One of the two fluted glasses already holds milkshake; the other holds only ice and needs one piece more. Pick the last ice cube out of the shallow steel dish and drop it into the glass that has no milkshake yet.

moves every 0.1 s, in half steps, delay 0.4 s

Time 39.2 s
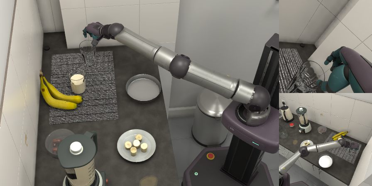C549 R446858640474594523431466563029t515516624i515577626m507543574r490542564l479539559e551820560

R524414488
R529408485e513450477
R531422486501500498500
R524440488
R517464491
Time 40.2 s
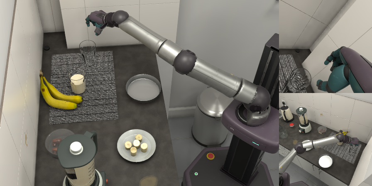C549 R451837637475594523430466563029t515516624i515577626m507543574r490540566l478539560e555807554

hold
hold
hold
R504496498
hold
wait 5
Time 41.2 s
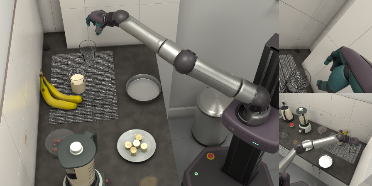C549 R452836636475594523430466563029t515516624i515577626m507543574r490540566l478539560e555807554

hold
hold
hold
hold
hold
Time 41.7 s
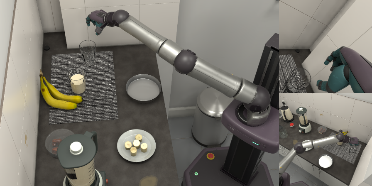C549 R452836636475594523430466563029t515516624i515577626m507543574r490540566l478539560e555807554

hold
hold
hold
hold
hold
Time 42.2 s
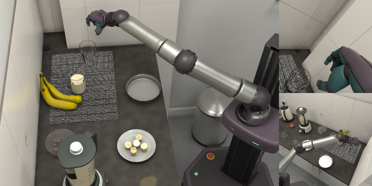C549 R452836636475594523430466563029t515516624i515577626m507543574r490540566l478539560e555807554

done
